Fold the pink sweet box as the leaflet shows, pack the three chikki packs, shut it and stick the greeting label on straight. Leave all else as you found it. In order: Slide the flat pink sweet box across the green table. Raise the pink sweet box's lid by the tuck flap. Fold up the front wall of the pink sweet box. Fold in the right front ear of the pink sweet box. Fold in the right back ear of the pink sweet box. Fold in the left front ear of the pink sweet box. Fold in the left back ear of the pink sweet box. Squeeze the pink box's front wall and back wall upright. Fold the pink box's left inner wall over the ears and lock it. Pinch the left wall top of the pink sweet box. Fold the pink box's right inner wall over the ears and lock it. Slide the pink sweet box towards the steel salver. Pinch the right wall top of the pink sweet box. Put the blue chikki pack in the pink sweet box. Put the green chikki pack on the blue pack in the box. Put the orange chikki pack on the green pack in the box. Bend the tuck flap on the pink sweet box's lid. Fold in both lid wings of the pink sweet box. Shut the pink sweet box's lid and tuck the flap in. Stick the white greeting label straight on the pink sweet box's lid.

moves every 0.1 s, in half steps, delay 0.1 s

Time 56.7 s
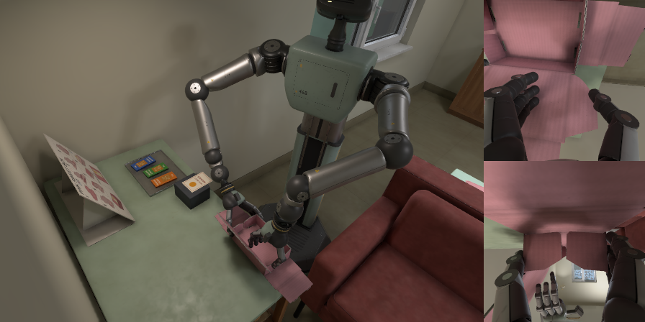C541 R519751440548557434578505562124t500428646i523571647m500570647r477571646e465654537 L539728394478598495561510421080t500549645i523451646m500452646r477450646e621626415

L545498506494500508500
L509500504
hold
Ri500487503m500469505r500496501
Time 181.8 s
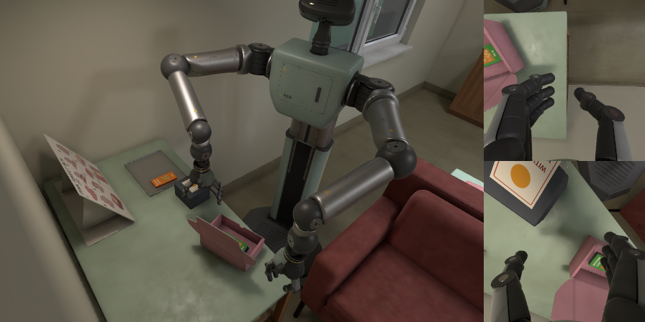C541 R473726457500600500600500500122t500429645i523569646m500569647r477569647e447620514 L545720365491600502557507418031t500525645i523476646m500476646r477477647e610623402

R419494593499456502500
R420500590499458502500
R418506589502460501500e484492587
R417514586502464501500e489502587
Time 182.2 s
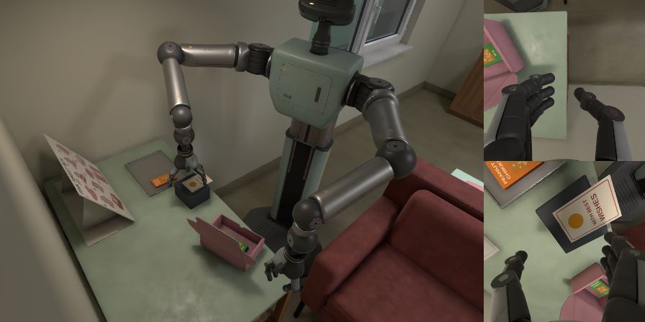C541 R455725477500600500595500532122t500429645i523569646m500569647r477569647e440618537 L545720366491600502557507418031t500525645i523476646m500476646r477477647e610622402

R419518583499470502500e494518585
R417524586501472503500e496524585
R418524585501472503500e502520572
R417526586502472501500
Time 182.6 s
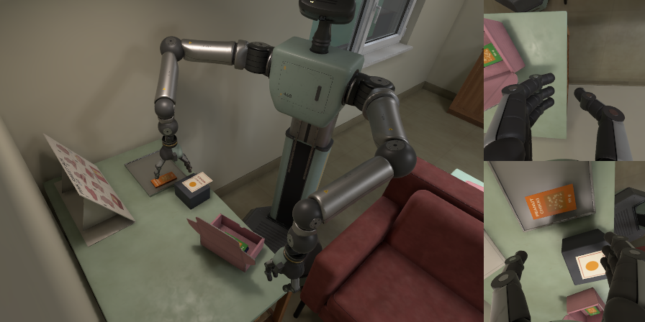C541 R437730495500600500585500553122t500429645i523569646m500569647r477569647e438620557 L545720366491600502557507418031t500525645i523476646m500476646r477477647e610622402

R436516564500478500500
R469508532
hold
hold
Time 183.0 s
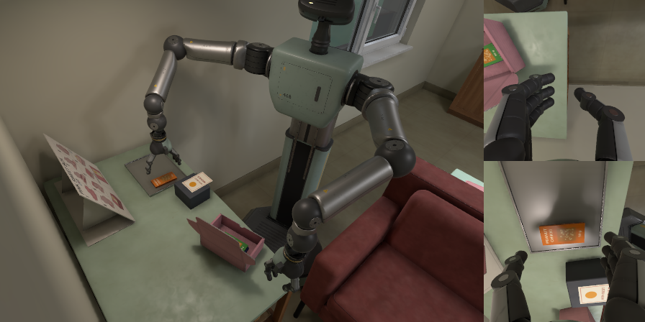C541 R426734506501600500578499563122t500429645i523569646m500569647r477569647e439623567 L545720366491600502557507418031t500525645i523476646m500476646r477477647e610622402

hold
hold
hold
R504496502
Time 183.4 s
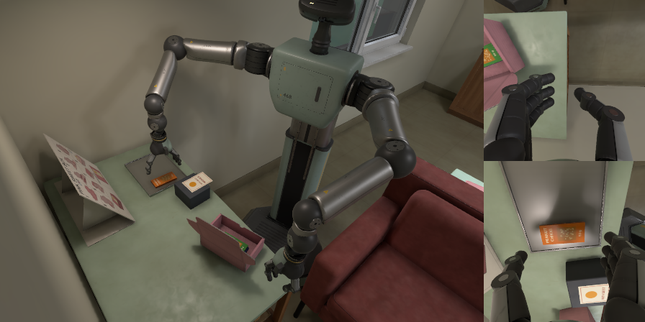C541 R426733505500600500578500563122t500429645i523569646m500569647r477569647e439623567 L545720366491600502557507418031t500525645i523476646m500476646r477477647e610622402

R504496500
hold
hold
hold
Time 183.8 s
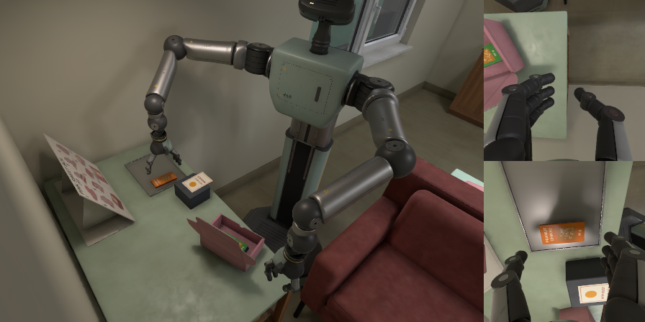C541 R426733505500600500578500563122t500429645i523569646m500569647r477569647e439623567 L545720366491600502557507418031t500525645i523476646m500476646r477477647e610622402

R499534502
R497570503499500502500e497534472
R498578504e496540468
R499568502e498534473
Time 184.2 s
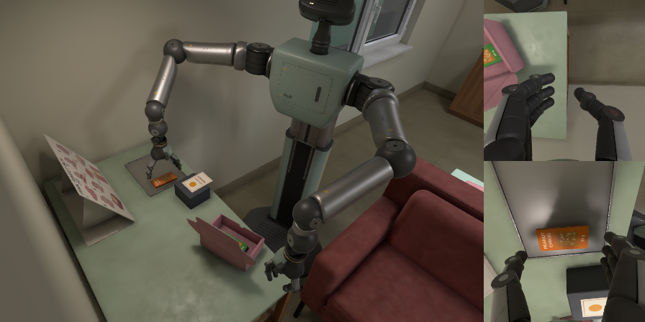C541 R426743506500600500578500563122t500429645i523569646m500569647r477569647e439626565 L545720366491600502557507418031t500525645i523476646m500476646r477477647e610623402

R500554500
R502542501
R504520500
R504506502
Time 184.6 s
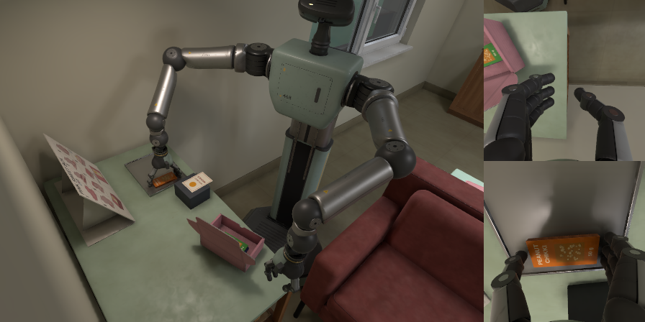C541 R425754505500600500578500563123t500429645i523570646m500570646r477570646e439632560 L545720366491600502557507418031t500525645i523476646m500476646r477477647e610623402

hold
Rt500501500i500499501
Rt500502500i500497500m500497500r500497500
R503500503t500505500i500493500m500494500r500494500
R503498503t500508500i500490500m500490500r500491500
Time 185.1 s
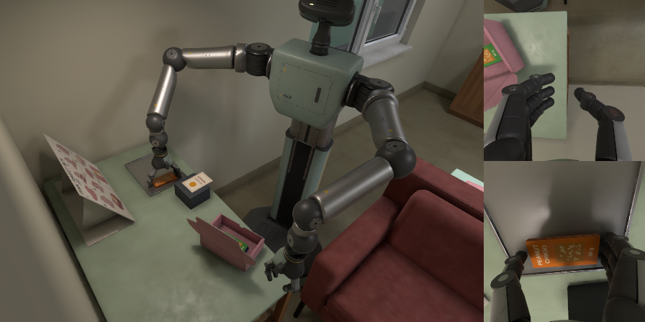C541 R425754505500600500578499563123t500429645i523570646m500569646r477569646e439632559 L545720366491600502557507418031t500525645i523476646m500476646r477477647e610623402

Rt500511501i500488501m500488501r500489501
Rt500510501i500493501m500493501r500494501
R500500500t500508500i500494500m500494500r500494500
Rt500500501i500496501m500497501r500497501
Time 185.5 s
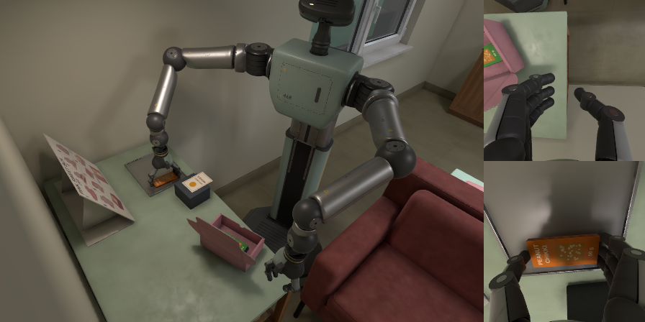C541 R426754506500600500578500563107t500436645i523561646m500561646r477561646e439632560 L545720366491600502557507418031t500525645i523476646m500476646r477477647e610623402

Rt500503502i500494501m500494501r500494501
R500492500t500508503i500492502m500492502r500493502
R500456500
R502416501t500513502i500492501m500492501r500493501
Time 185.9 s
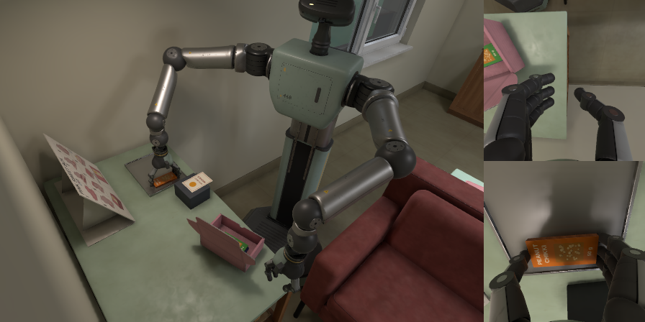C541 R425753506500600500578500563105t500435646i523559647m500559647r477559647e439632560 L545720365491600502557507418031t500525645i523476646m500476646r477477647e610623402

R508394497499502502500i500493500m500493500
R518400488500506500500
R542426459500516500500e494474478
R568462433501528498500
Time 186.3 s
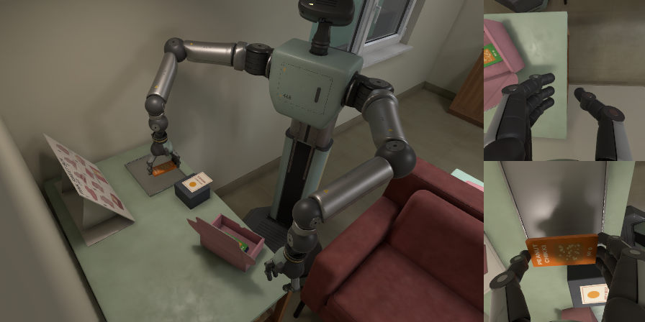C541 R428732503499600499580501560104t500436646i523558646m500558646r477558647e439626568 L545720366491600502557507418031t500525645i523476646m500476646r477477647e610623402

R583486418501534498500
R586500415501536498500
R589502414500538500500
R590500417500538500500e506508396
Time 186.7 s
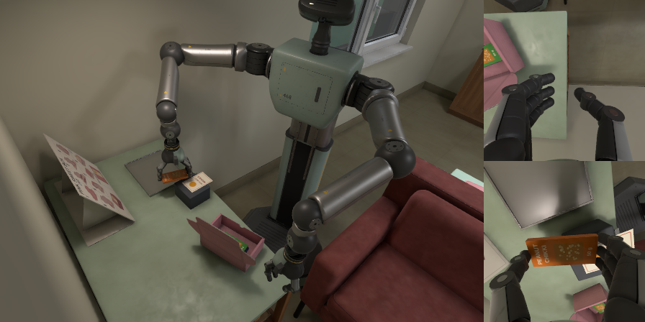C541 R444730486500600500593500538104t500436646i523558646m500558646r477558647e438625554 L545720365491600502557507418031t500525645i523476646m500476646r477477647e610623402

R587500418500536500500e513508394
R586500415498536499500e520510393
R586502415499538497500
R587504418499538497500
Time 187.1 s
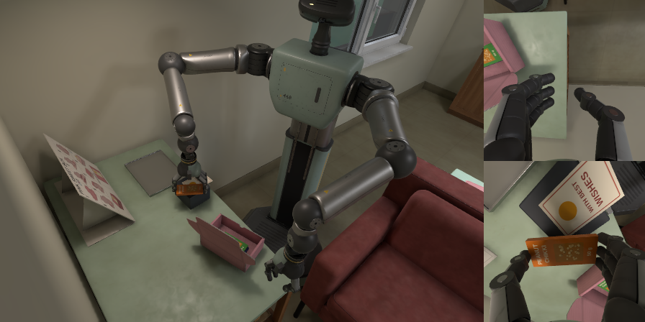C541 R463730467499600500599501511104t500436646i523558646m500558646r477558647e441626532 L545720365491600502557507418031t500525645i523476646m500476646r477477647e610623402

R588502416500536500500
R586502417500536500500
R585502419498536499500
R585502419498536499500
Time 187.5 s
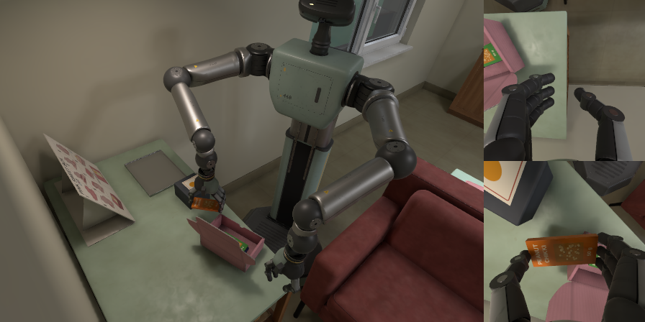C541 R481732449499600500599501484104t500436646i523558646m500558646r477558647e449631511 L545720365491600502557507418031t500525645i523476646m500476646r477477647e610623402

R586502417500538500500e573504407
R585502419500536500500e581494407
R583500418498536499500e587500413
R578502425498534499500
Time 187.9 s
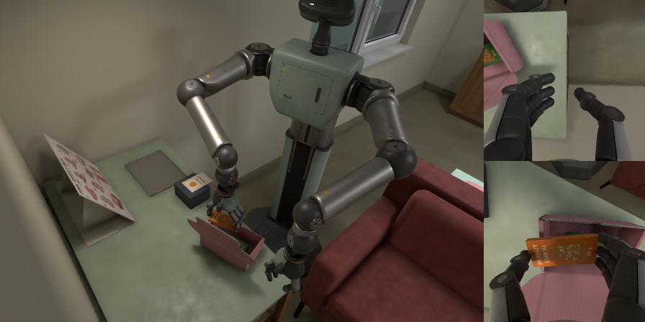C541 R500732430499600500591501458104t500436646i523558646m500558646r477558647e464632491 L545720365491600502557507418031t500525645i523476646m500476646r477477647e610623402

R548500455498520499500
R519500486500508500500
hold
hold
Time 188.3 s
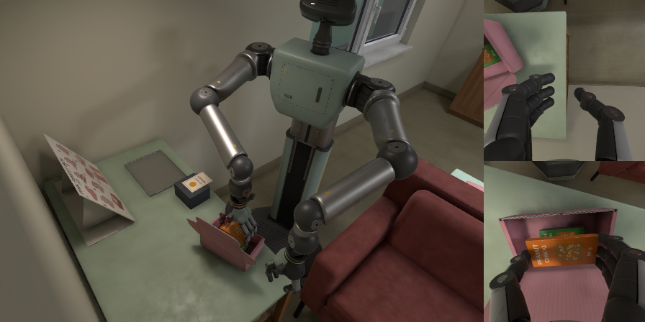C541 R509733422499600500584501446104t500436646i523558646m500558646r477558647e477634481 L546720365491600502557507418031t500525645i523476646m500476646r477477647e610622402

hold
Rt500511501i500493501m500493501r500495500
R498498504
R496498505
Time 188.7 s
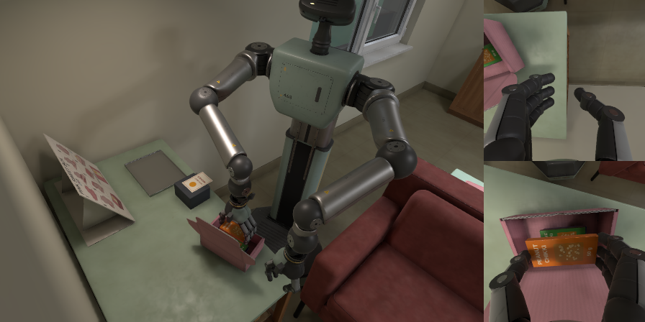C541 R508733422499600500584501446104t500436646i523558646m500558646r477558647e477634481 L545720365491600502557507418031t500525645i523476646m500476646r477477647e610622402

hold
hold
hold
hold
R495524496
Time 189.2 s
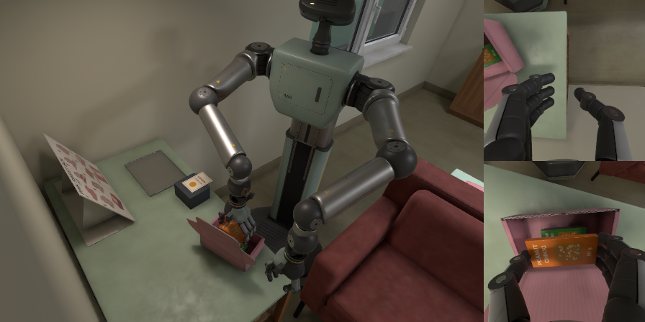C541 R508733422499600500584501446104t500436645i523558646m500558646r477558647e476634482 L545720365491600502557507418031t500525645i523476646m500476646r477477647e610622402

R490552489
R492566492
R496560498
R501548503
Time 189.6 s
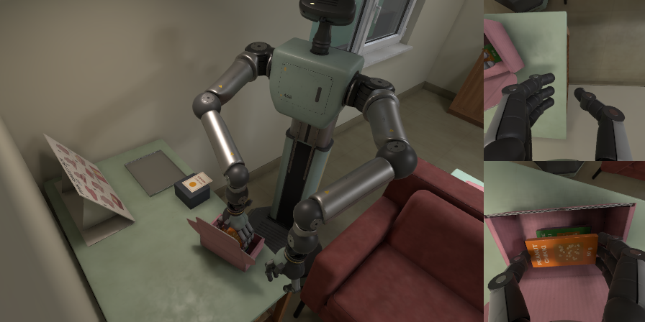C541 R507742420499600500584501446104t500436645i523558646m500558646r477558647e480639481 L545720365491600502557507418031t500525645i523476646m500476646r477477647e610622402

R501532503
R500516504
hold
R498504504
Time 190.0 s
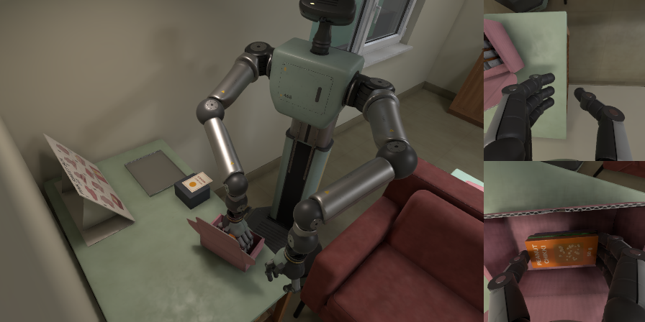C541 R507749420499600500584501446104t500436645i523558646m500558646r477558646e482644480 L546720365491600502557507418031t500525645i523476646m500476646r477477647e610622402

hold
Rt500509502i500495501m500495501r500496501
Rt500503500i500498500m500498500r500499500
Rt500499500i500501500m500501500r500501500
hold
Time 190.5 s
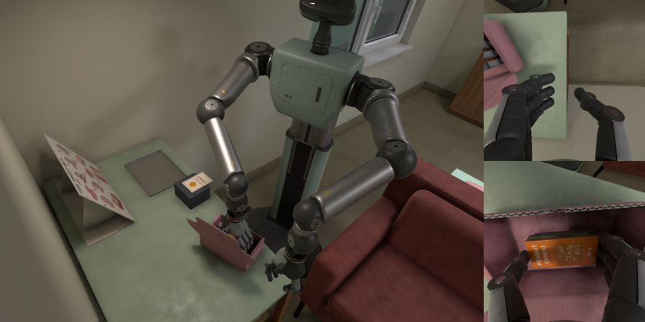C541 R507750420499600500584501446105t500435645i523558646m500558646r477558646e482644480 L545720365491600502557507418031t500525645i523476646m500476646r477477647e610622402

Ri500501500m500501500r500501500
Rt500500501i500501500m500501500r500501500
Rt500498500i500503500m500503500r500503500
Rt500494500i500508500m500508500r500508500
Rt500492499i500509500m500510500r500510500
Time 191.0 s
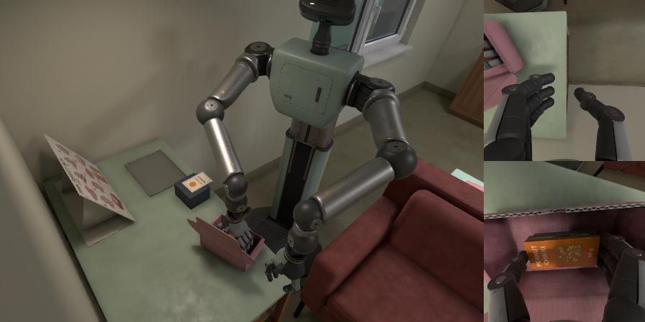C541 R507750420499600500584501446110t500433645i523561646m500561646r477561646e482644480 L545720365491600502557507418031t500525645i523476646m500476646r477477647e610622402

Rt500495500i500508500
Rt500499500
hold
Ri500500501
hold
R500492504
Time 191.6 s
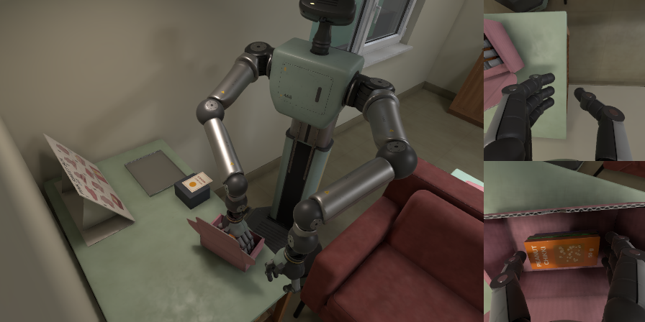C541 R507750420499600500584501446125t500427644i523571646m500571646r477571646e482644480 L545720365491600502557507418031t500525645i523476646m500476646r477477647e610622402

R503464508
R504434511
R505418513
R505422513e481454503
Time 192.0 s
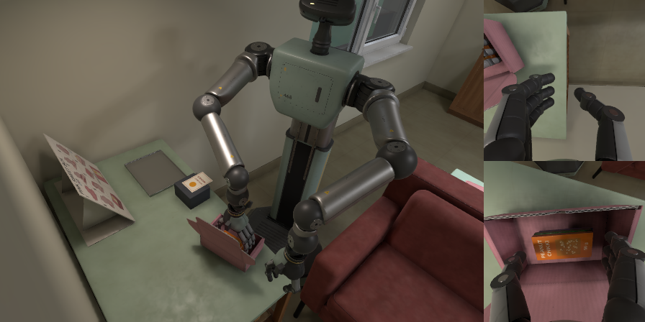C541 R507741421499600500584501446126t500427644i523571647m500571646r477571646e479641481 L545720365491600502557507418031t500525645i523476646m500476646r477477647e610622402

R503450508
hold
hold
hold
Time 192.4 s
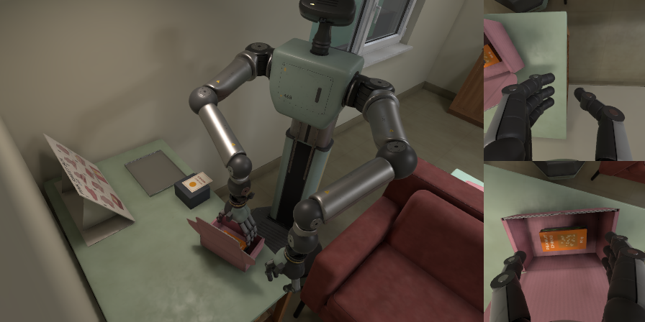C541 R508733422499600500584501446126t500427644i523571647m500571646r477571646e476634482 L545720365491600502557507418031t500525645i523476646m500476646r477477647e610623402

hold
R500498504
R490494509496492498500t500505501i500497500m500495501r500496501 L487488514502514516500t500503500i500497500m500497500r500497500
R472486514493480495500t500508501i500494500m500492501r500492501 L463470530506538546500t500507500i500493500m500493500r500493500
R459480519490472493500t500511500i500491499m500489500r500489500 L449458539510554567500m500493500r500493500
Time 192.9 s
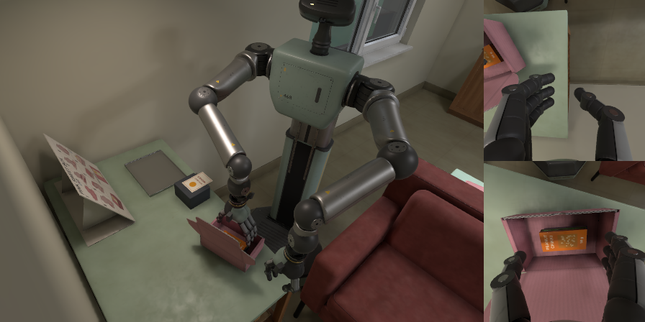C541 R507733422500600499585500448124t500428645i523570647m500570646r477570646e475634483 L544719366487599503554510416032t500526645i523476646m500476646r477476647e613622402

R458478521488470493500t500511500i500490500m500489500r500489500 L444452544510558574500
R456478520488470493500t500508500i500489500m500489500r500490500 L440452544509560576500
R455480520488470493500t500506500i500489500m500489500r500490500 L436454542511560576500
R453480519488470493500t500505500i500489500m500489500r500489500 L434454541513562577500
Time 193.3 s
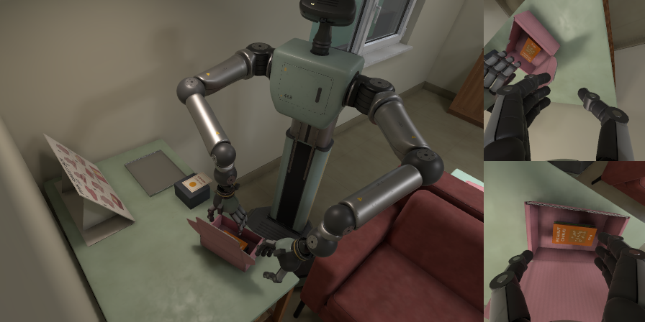C541 R499728426506600492594492468099t500440645i523558647m500556647r477557647e463631493 L531710375445580524504531405045t500532645i523470646m500469646r477469647e630628402

R453482519488468493500t500506500i500489500m500488500r500489500 L432454541511560576500
R453480519488468493500t500508500i500489500m500488500r500489500 L448464534509546560500
R455480520490470493500t500509500i500488500m500488500r500489500e471480546 L477482518504524530500
R456480520490470493500t500509500i500488500m500488500r500488500
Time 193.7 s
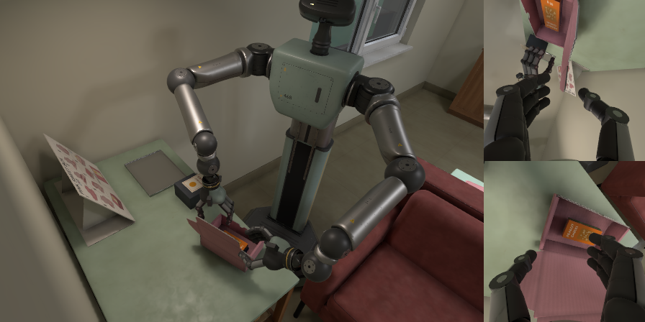C541 R489725429514598486598485492079t500446645i523545647m500543647r477544647e453628504 L518700383429544555451526417045t500532645i523469646m500469646r477469647e620636402

R455484518487470494500t500510500i500490500m500495500r500490500
R454488515487470494500t500510500i500495500m500495500r500495500
R452486514488470493500t500510500i500496500r500497500 L501498503
R454488511490468493500t500510500
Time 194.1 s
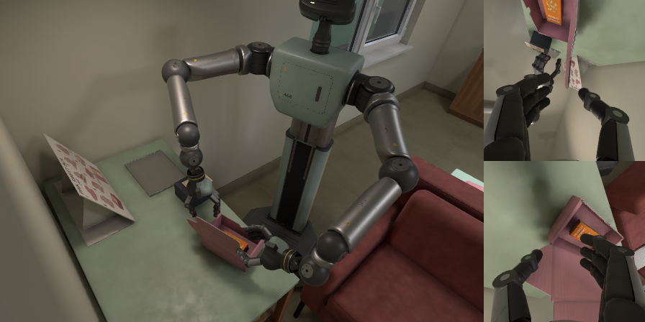C541 R479721433522596482597480516059t500456646i523533647m500533647r477533647e447625514 L518700384430541558447524419045t500532645i523469646m500469646r477469647e618636403

R456492505488468493500t500501500r500498500
R461492501488466493500t500504499i500497499m500497499r500496499
R463492499488466493500i500499500m500499500r500499500
R466490494488466493500t500502499
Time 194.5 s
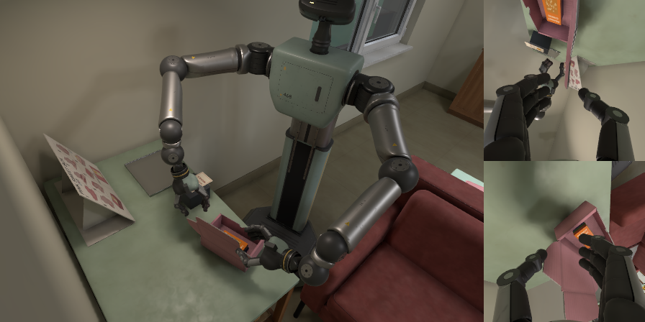C541 R469719434533592480589477540050t500462645i523531647m500531647r477531647e445624518 L517700384430541558447524418045t500532645i523469646m500469646r477469647e618636403

R470492489488466493500t500506499i500498500m500498500r500498500
R477490483485464494500t500503500i500501500m500501500r500501500
R485488478485464494500
R491488476488464493500
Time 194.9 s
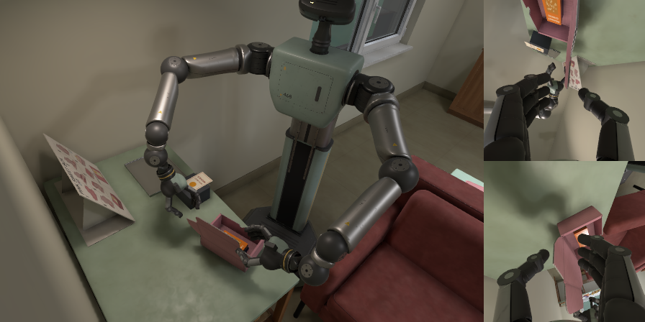C541 R463717431543588482573477564045t500467644i523530647m500529647r477529647e447623514 L517700384430541558447524418045t500532645i523469646m500469646r477469647e618636403

R491488475488464493500
R493490480490472493500
R499494491
R502496501
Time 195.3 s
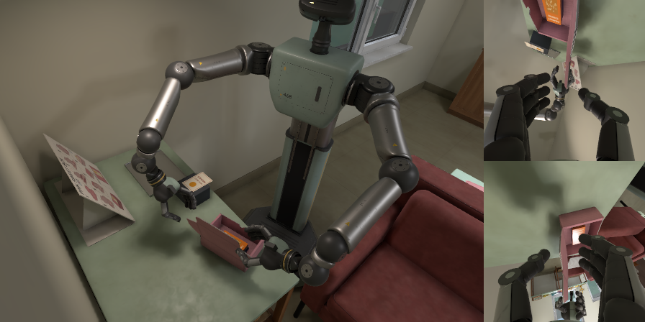C541 R461715426552584486554480582046t500467645i523531647m500531647r477531647e454622503 L517700384430541558447524418045t500532645i523469646m500469646r477469647e618636403

hold
hold
hold
hold
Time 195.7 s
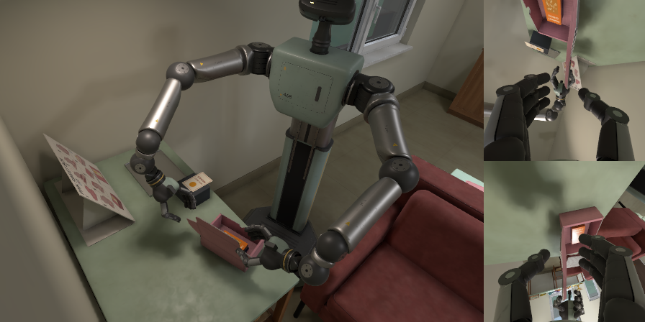C541 R461715425553584486553480582046t500467645i523531647m500531647r477531647e454622502 L517700384430541558447524418045t500532645i523469646m500469646r477469647e618636403

R504500502 L499498502
L499498502
hold
hold
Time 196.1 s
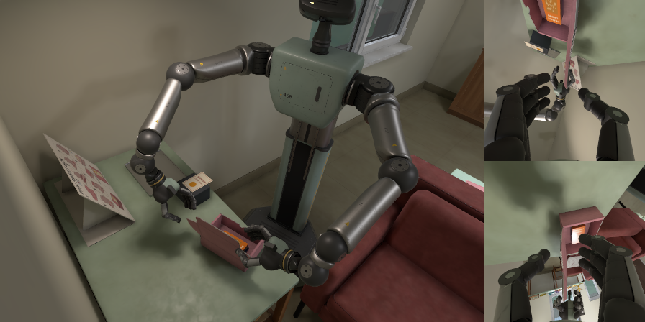C541 R461715425553584486553480582046t500467645i523531647m500531647r477531647e454622502 L517700384430541558447524418045t500532645i523469646m500469646r477469647e617636403

R513518499t500501500i500498500m500498500r500498500 L488506512499500502500t500497499i500501500m500501500r500502499
R525538493t500505500i500495500m500495500r500495500 L472514520497500503500t500494499i500505500m500505500r500505499
R530548491503500499500r500495500 L465518526t500494500r500505500
R523540492503500499500t500505500i500495500m500495500r500495500 L467516525i500505500m500505500
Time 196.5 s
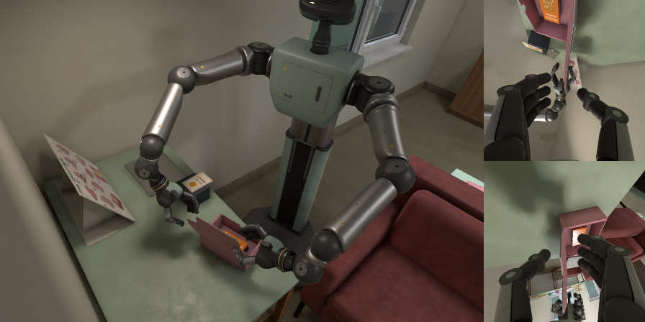C541 R464720424553584486553480582041t500469645i523528647m500528647r477528647e455625501 L513702386429541557447522418040t500529645i523472646m500471646r477472646e616638403

R516526498t500505500i500495500m500495500r500495500 L480510517499500502500t500495500i500505500m500505500r500504500
Rt500505500i500495500m500495500r500495500 Lt500495500i500505500m500504500r500505500
R503498503t500504500i500495500m500495500r500495500 Lt500495500i500505500m500504500r500505500
Rt500504500i500495500m500495500r500495500 Lt500495500i500504500m500504500r500505500
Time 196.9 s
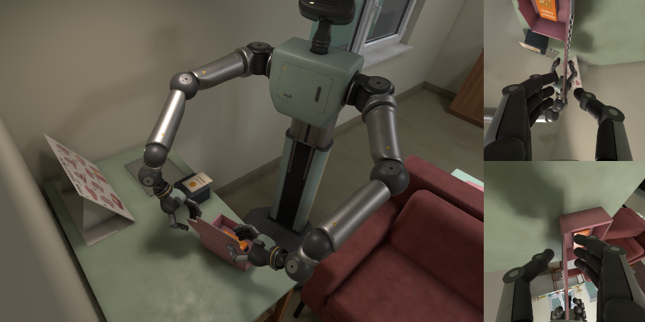C541 R466725423553584487553479582030t500475645i523523647m500522646r477522647e458629498 L509704388429541557447522418029t500524645i523478646m500477646r477477646e613640404

Rt500504500i500495500m500495500r500495500 Lt500495500i500504500m500504500r500505500
Rt500504500i500495500m500495500r500495500 Lt500495500i500504500m500504500r500505500
Rt500504500i500495500m500495500r500495500 Lt500495500i500504500m500504500r500505500
Rt500504500i500495500m500495500r500495500 Lt500495500i500504500m500504500r500505500
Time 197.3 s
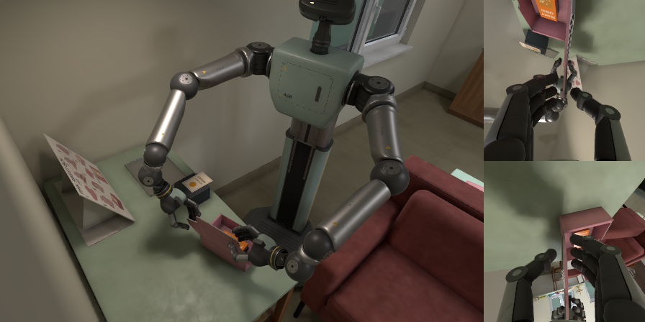C541 R466725423553584487553479582020t500479645i523517647m500517647r477517647e458629498 L509704388429541557447522418019t500518645i523482646m500481646r477483646e613640404

Rt500504500i500495500m500495500r500495500 Lt500495500i500504500m500504500r500505500
Rt500504500i500495500m500495500r500495500 L504498506495498502500t500495500i500504500m500504500r500505500
Rt500504500i500495500m500495500r500495500 L508500512476500516500t500495500i500505500m500504500r500505500
Rt500504500i500495500m500495500r500495500 L514500519454500530500t500495500i500505500m500504500r500505500
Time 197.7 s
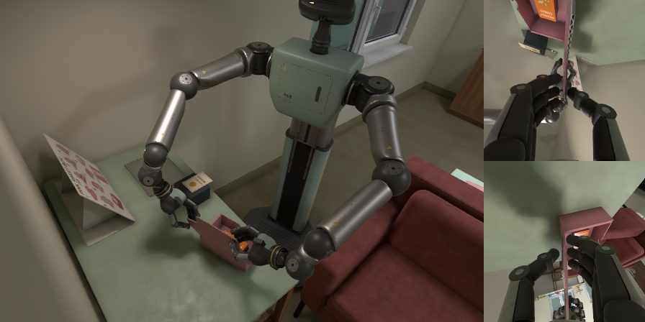C541 R466725423553584487553479582010t500483645i523511647m500511647r477511647e458629498 L509704389428542555447518417009t500513645i523487646m500486646r477488647e615640404

Rt500504500i500495500m500495500r500494500 L518500525442500538500t500495500i500505500m500504500r500505500
Rt500504501i500495500m500495500r500499500 L518500525441500540500t500500499i500501500m500505500r500505500
Rt500504500 L516508524444500539500t500500499i500500499m500505500r500504500
Rt500505500 L512514523443500536500i500501499m500505500e551514509
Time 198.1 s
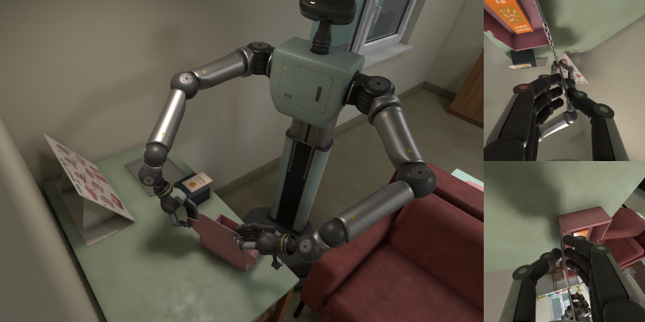C541 R467725423553584487553479582001t500487645i523506647m500506647r477508647e458629498 L512704393416540538449468420005t500513646i523487648m500491646r477494647e633642404

Rt500501499r500497499 L511518520442500538500m500502500r500501500
Rt500510496i500495498m500492497r500491497 L511520520442502538500t500485494i500508498m500503498r500505498
Rt500519490i500490495m500487494r500486494 L509526519442500538500t500474488i500514495m500508496r500510495
Rt500526485i500486493m500483492r500483492 L508530517442500538500t500466482i500518493m500512494r500513493
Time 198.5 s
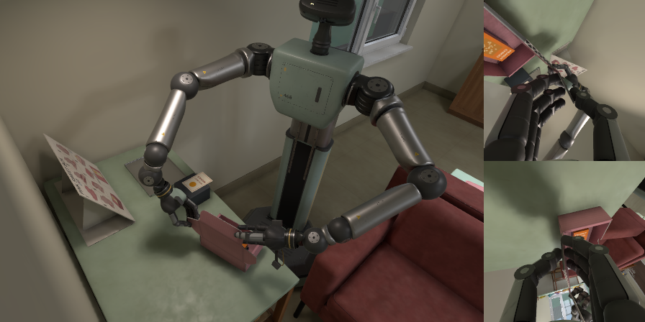C541 R467725423553584487553479582000t500490645i523502646m500506647r477508647e458630498 L514706396407528523464426443003t500516646i523486647m500495645r477497646e644645407

Ri500490494m500483491 L507532514442500538500t500471483m500510495
Ri500494497m500480490 L506532511442500538500t500473484m500512494
L504534511442500538500t500474485
Rm500479489 L501532507445500537500
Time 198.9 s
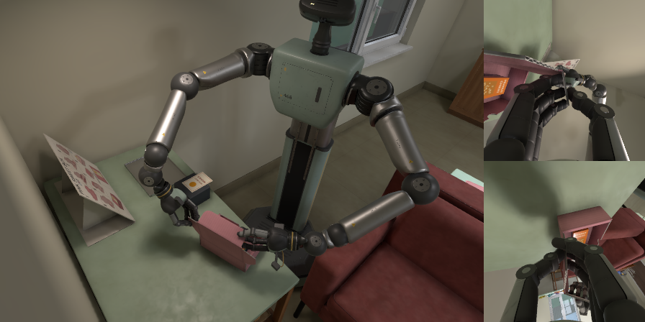C541 R467725423553584488553479582000t500493643i523491640m500507647r477505646e458630498 L516710398401509514489402481000t500511645i523490646m500496645r477501644e645655410

L502522505465500522500i500512495r500509495
L500512504486500507500
hold
hold
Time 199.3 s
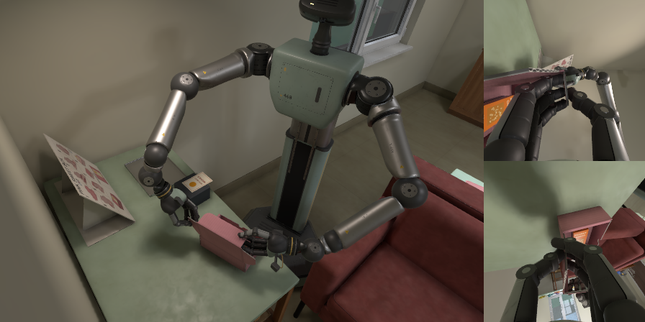C541 R467725423553584488553479582000t500493643i523490640m500507647r477505646e458630498 L516713398401498513502400503000t500511645i523492646m500496645r477500644e642663413

L501500503515500491500t500480490i500508497m500509496r500508496
L501494503528500480500t500493497i500503499m500503499r500503499
L499486502540502472500t500501500i500499500m500499500r500501500
L498482499547502468500r500499500e508452482
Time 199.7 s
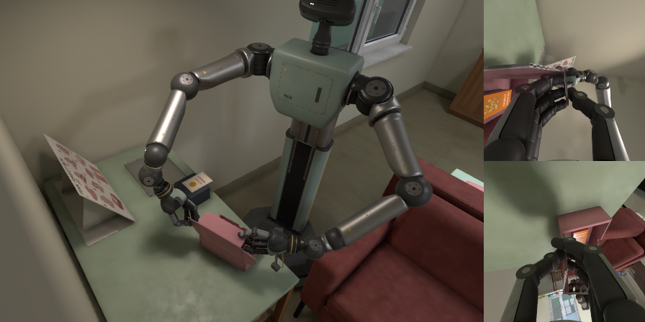C541 R467725423553584488553479582000t500493643i523490640m500507647r477505646e458630498 L516712398401505513494401489000t500512645i523492646m500496645r477500644e643661412

Rt500521488m500478489r500487494 L497480497550500465500i500498500m500499500
L495480496550500465500t500499499m500498500r500498500
L496478494549500467500t500501499i500496500m500497500r500496500
L494480493546500470500t500506499i500493500m500491501r500490501
